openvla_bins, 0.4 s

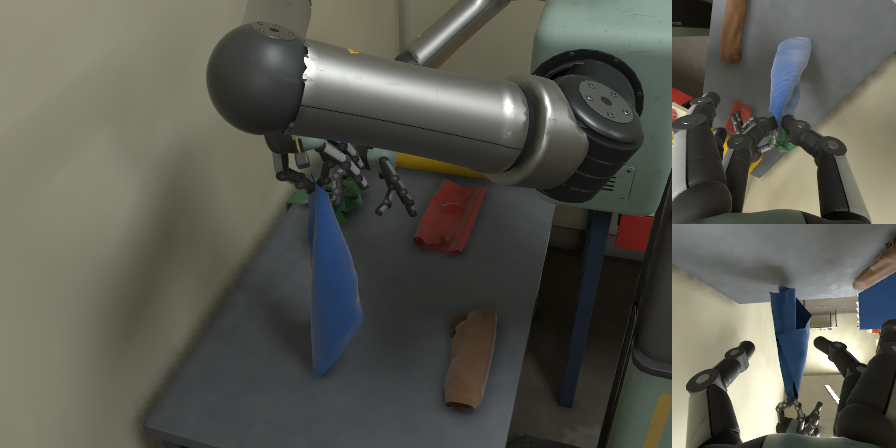R 45 -40 1370, -28 89 -36, 93 17 -31, 69, tips 0 -44 145, 23 102 129, 0 43 147, -23 102 129. L -37 -63 1106, 21 69 70, -97 22 7, 0, tips 0 5 144, 23 -78 145, 0 -7 148, -23 -78 145. Base. Camera 998, -7 -79 -61

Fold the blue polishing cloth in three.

128 128 128 128 128 128 141 128 128 128 128 128 128 128 128 128 128 128 128 128 128 128 128 128 128 0 128 128 128 128 128 128 128 128 128 128 128 128 128 128 128
